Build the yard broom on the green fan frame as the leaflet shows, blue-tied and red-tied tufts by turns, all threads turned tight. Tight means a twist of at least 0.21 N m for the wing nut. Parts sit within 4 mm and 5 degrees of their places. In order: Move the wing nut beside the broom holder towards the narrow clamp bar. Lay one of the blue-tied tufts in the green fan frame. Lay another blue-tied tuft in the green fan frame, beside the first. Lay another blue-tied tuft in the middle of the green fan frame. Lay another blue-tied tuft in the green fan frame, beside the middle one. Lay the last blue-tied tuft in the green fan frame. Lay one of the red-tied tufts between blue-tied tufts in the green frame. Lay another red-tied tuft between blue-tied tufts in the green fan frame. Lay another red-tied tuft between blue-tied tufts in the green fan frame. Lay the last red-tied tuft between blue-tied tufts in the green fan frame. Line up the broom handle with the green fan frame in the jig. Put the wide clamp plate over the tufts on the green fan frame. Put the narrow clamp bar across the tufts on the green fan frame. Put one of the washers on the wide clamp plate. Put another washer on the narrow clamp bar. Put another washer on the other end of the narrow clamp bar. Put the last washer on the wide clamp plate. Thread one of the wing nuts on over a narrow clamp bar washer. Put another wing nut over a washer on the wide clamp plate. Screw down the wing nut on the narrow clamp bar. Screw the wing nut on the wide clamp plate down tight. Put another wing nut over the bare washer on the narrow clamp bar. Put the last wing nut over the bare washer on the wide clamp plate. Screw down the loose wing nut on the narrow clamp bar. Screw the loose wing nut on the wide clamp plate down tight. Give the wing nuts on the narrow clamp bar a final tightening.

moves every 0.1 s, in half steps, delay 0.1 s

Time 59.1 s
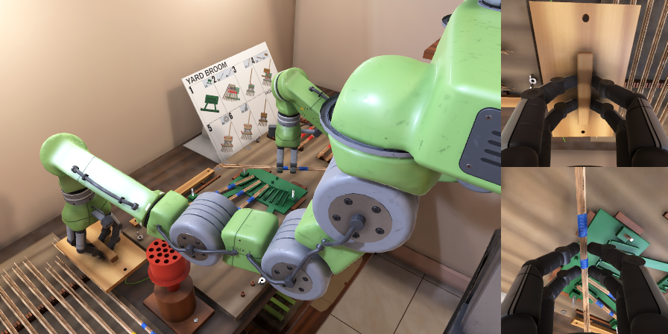C537 R524666468500600501505501400008t518487646i518511646m482512646r482488647e585628427 L415665399500600500436500423012t518513646i518486646m482486646r482513646e484618366

R448500421500418500500
R447498418500418500500e477496486 Lt500479490i500531483m500530483r500471484
R446498409498420501500e477494484
R448500407499422502500e474494483
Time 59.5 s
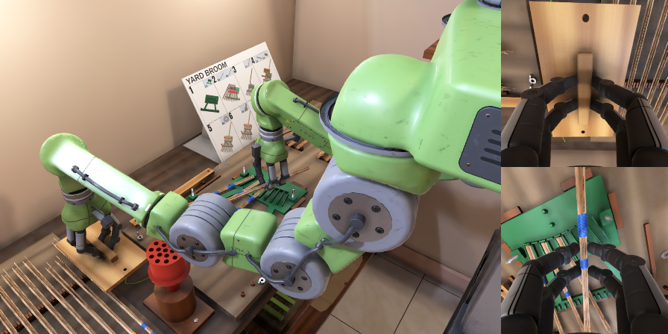C537 R512666451501600501561500421008t518487646i518511646m482512646r482488647e580626424 L415665399500600500436500423012t518513647i518486646m482486646r482513646e484619366

R454512413499436502500e475500484
R460524428498452501500e479504485
R478534459498474501500e487516491 Le498498501
R494536487
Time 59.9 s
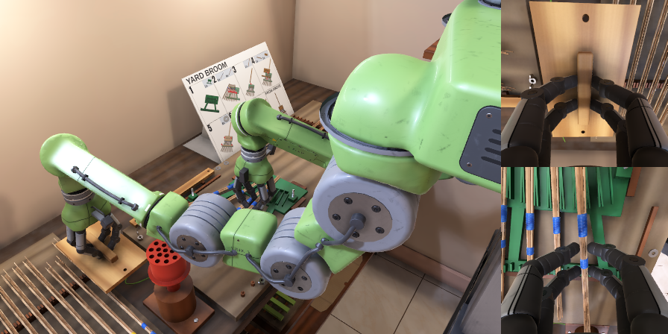C537 R503671436501600501585500448008t518487646i518511646m482512646r482488647e576627421 L415665399500600500436500423012t518513647i518486646m482486646r482513646e484619366

R502522499
R505506503
hold
hold
